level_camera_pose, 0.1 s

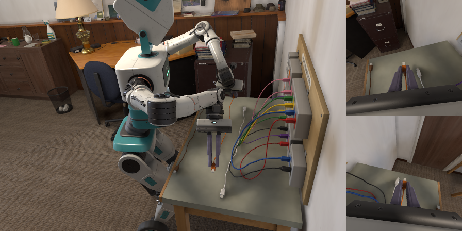R 78 664 722, -13 75 -65, -98 1 20, 14. L 263 679 1274, 28 75 60, 91 0 -42, 14. Base. Camera 769, -6 52 85, 99 11 0
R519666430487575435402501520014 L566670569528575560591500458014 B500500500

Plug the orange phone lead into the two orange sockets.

R525657439496575433400500506000 L571666570536575556584500446000
